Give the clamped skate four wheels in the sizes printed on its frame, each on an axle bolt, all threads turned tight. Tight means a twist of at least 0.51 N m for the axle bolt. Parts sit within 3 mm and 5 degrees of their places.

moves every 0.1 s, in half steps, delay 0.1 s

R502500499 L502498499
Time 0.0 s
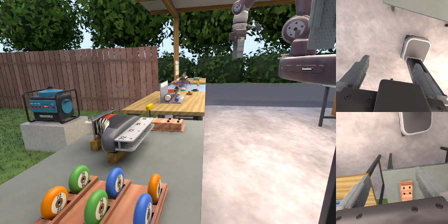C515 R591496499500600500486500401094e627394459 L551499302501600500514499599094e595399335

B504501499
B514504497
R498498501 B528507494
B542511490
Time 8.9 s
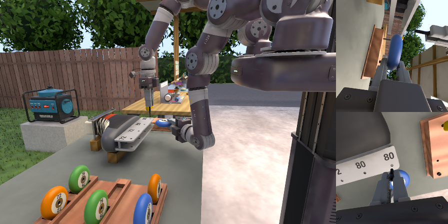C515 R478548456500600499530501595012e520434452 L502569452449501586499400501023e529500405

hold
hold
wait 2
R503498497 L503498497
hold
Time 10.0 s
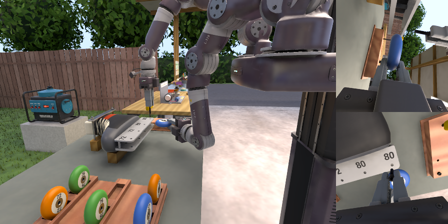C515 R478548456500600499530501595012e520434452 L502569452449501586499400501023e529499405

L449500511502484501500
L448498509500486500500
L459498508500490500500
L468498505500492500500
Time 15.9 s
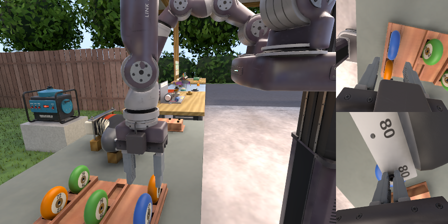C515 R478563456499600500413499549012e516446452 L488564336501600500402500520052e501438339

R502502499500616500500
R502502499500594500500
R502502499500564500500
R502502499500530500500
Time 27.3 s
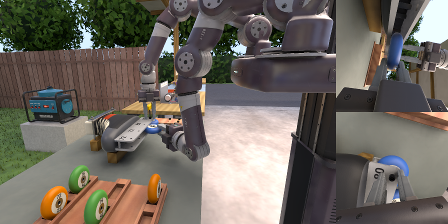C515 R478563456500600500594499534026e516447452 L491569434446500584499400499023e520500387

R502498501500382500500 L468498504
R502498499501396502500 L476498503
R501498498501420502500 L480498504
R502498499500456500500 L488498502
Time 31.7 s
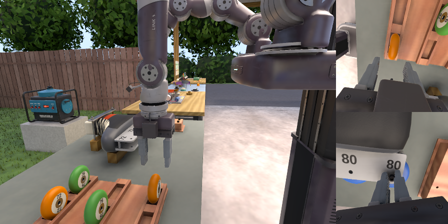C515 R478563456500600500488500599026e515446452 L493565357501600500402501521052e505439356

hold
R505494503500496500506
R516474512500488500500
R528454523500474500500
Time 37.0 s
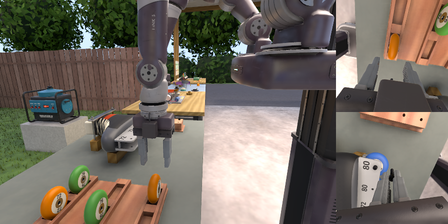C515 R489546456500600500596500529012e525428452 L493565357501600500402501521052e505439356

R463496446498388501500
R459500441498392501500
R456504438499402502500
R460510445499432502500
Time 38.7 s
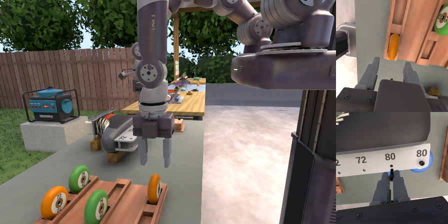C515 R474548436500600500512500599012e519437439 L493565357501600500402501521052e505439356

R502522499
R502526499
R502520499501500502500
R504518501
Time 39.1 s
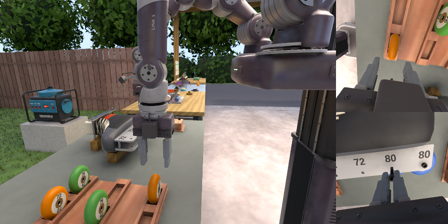C515 R474553435500600500512500599012e518440439 L493566357501600500402501521052e505439356

R502516501
R502514501
R502514501
hold
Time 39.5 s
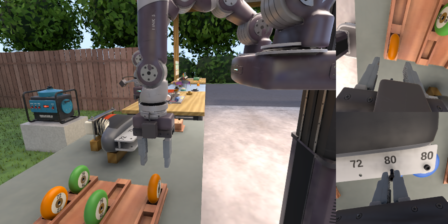C515 R474556435500600500512500599012e517442439 L493565357501600500402501521052e505439356

hold
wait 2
R502510501
R502524499
R502530499
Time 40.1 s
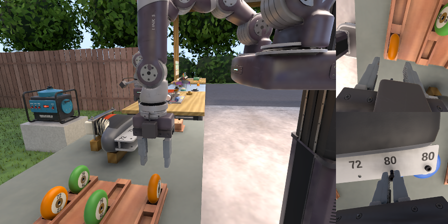C515 R474558435500600500512500599012e516444439 L493565357501600500402501521052e505439356

R501526502
R502514501
R501504502499506502500
R502502501501528502500
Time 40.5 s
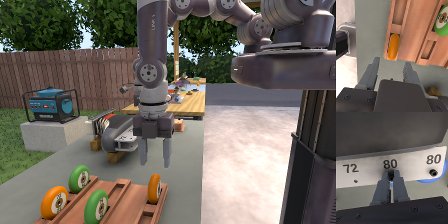C515 R474563435500600500512500599012e515448439 L493565357501600500402501521052e505439356

R502502501501556502500
R502502501500588500500
R502502501500612500500
R502502501500622500500
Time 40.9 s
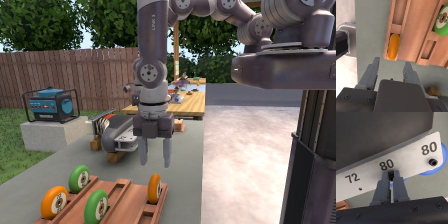C515 R474563435500600500548500588012e515448439 L493566357501600500402501521052e505439356

R502502501500626500500
R502502501500626500500
R502502501500624500500
R502502501500624500500
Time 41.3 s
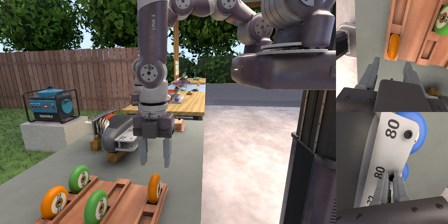C515 R474563435500600500598500519012e515448439 L493566357501600500402501521052e505439356

R502502501500624500500
R502502501500626500500
R502502501500626500500
R502502501500624500500
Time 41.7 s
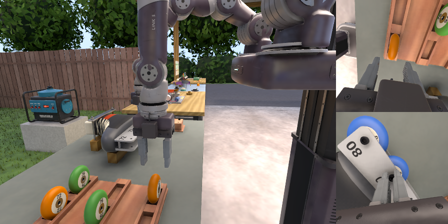C515 R474563435500600500577500436012e515448439 L493565357501600500402501521052e505439356

R502502501500624500500
R502502501500626500500
R502502501500624500500
R502502501500624500500
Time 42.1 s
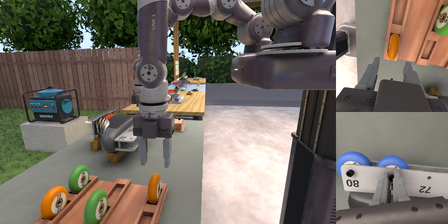C515 R474563435500600500499500400012e515448439 L493565357501600500402501521052e505439356

R502502501500626500500
R502502501500626500500
R502502501500626500500
R502502501500626500500
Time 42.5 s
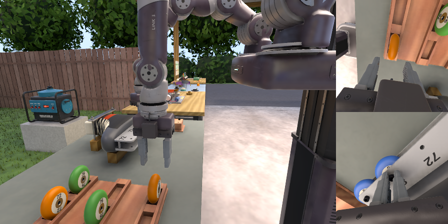C515 R474563435499600500422499438012e515448439 L493565357501600500402501521052e505439356

R502502501500624500500
R502502501500626500500
R502502501500626500500
R502502501500624500500
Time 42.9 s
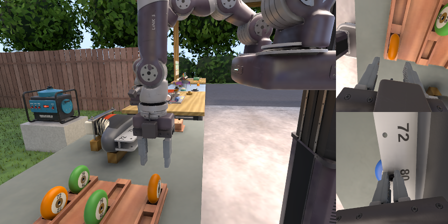C515 R474563435499600500403499522012e515448439 L493565357501600500402501521052e505439356

R502502501500622500500
R502502501500606500500
R502502501500582500500
R502502501500546500500
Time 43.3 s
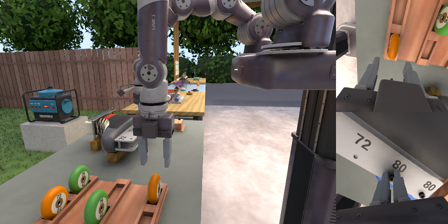C515 R474563435499600500451499587012e515449439 L493565357501600500402501521052e505439356

R502502501500518500500
hold
hold
R502502501500500500515
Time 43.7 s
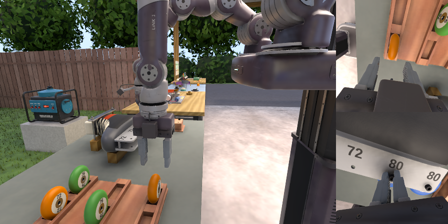C515 R474563435499600500470499595012e515449439 L493565357501600500402501521052e505439356

hold
hold
hold
R502498501500496500500
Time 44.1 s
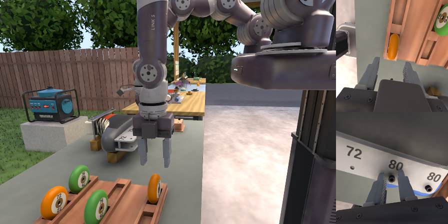C515 R474564435500600500470500595027e515449439 L493566357501600500402501521052e505439356

R502498501500472500500
R502498501500444500500
R502496499498412501500
R502496499498390501500
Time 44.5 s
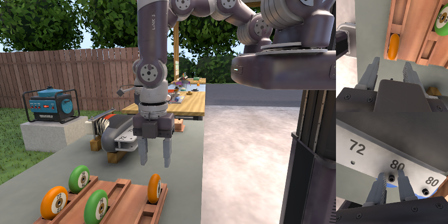C515 R474563435500600500451499587027e515449439 L493565357501600500402501521052e505439356

R502498501500380500500
R504498501500378500500
R504498501500376500500
R502496501500376500500
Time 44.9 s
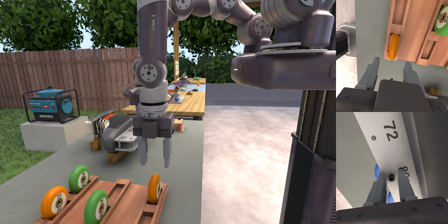C515 R474563435500600500403500523027e515449439 L493565357501600500402501521052e505439356

R502498501500378500500
R502498499500376500500
R502498499500376500500
R502498501500376500500
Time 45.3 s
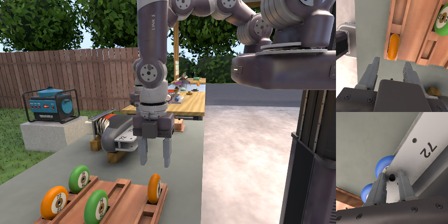C515 R474563435499600500421500439027e515449439 L493565357501600500402501521052e505439356

R502498501500376500500
R502498501500376500500
R502498501500376500500
R502498501500378500500
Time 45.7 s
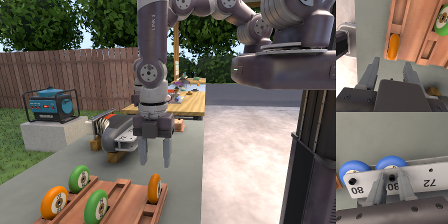C515 R474563435499600500498500400027e515448439 L493565357501600500402501521052e505439356

R502498499500378500500
R502498499500376500500
R502498501500376500500
R502498501500376500500 L502502499
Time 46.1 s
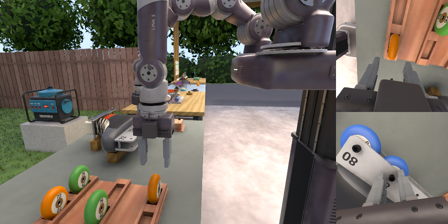C515 R474563435500600500576500435027e515449439 L493565357501600500402501521052e505439356

R501498502500378500500 L502516501
R500498500500376500500 L502532501
R500500500500376500500 L502540501
R502500501500376500500 L502538499
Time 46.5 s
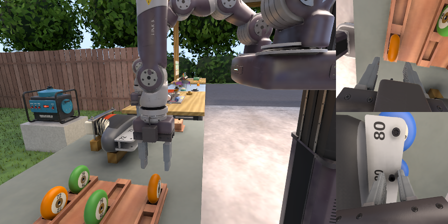C515 R474563435500600500598500518027e515449439 L493569357501600500402501521052e504442356

R502498501500376500500 L502530499
R502498501498380501500 L502522501
R502498501498398501500 L502512501500500500500
R502498501501420502473 L502504501500500500460
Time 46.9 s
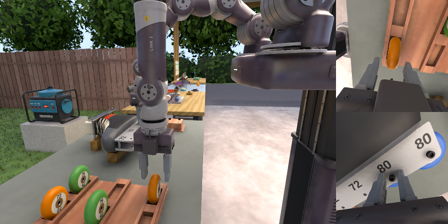C515 R474563435500600500549500587027e515449439 L493576357501600500402501521052e502449356

R502498501501454502500 L502498501500500500460
L502498501500500500460
L502498501500500500477
R502498501500506500500 L502494501
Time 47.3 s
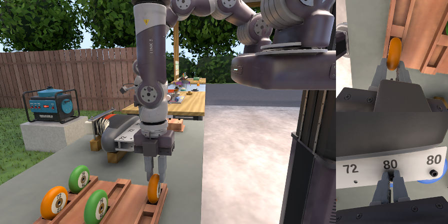C515 R474563435499600500512500599011e515449439 L493577357501600500402501520023e502450356

R502498501500528500500 L502482501
R502498501500558500500 L502468499
R502498501500588500500 L502462499
R502498501500610500500 L503460503500500500500
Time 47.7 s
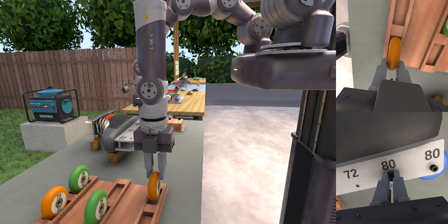C515 R474563435500600500532500595011e515449439 L493574357501600500402501520023e503447356

R502498501500620500500 L498456515500504506500
R502498501500624500500 L494454529502508512500
R502498501500624500500 L490466543503512524500
R502498501500624500500 L488482552505514536500
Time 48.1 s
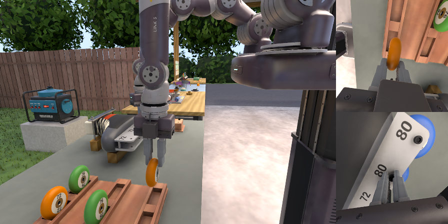C515 R474563435500600500592500540011e515449439 L492565359497600500403497523023e506438358

R502498501500624500500 L489496553506514542500
R502498501500624500500 L492500550511514543500
R502498501500624500500 L494502550513512544500
R502498501500624500500 L496504549514512546500
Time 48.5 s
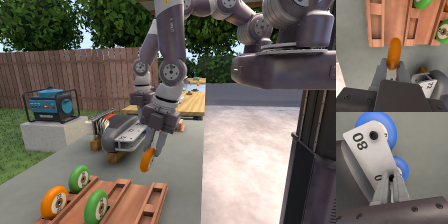C515 R474563435500600500589500454011e515449439 L489563369470595506410470532023e510439365

R502498501500624500500 L498504549516512545500
R502498501500624500500 L502504548517512543500
R502498501500622500500 L504504549519514542500
R502498501500622500500 L506506548520516540500
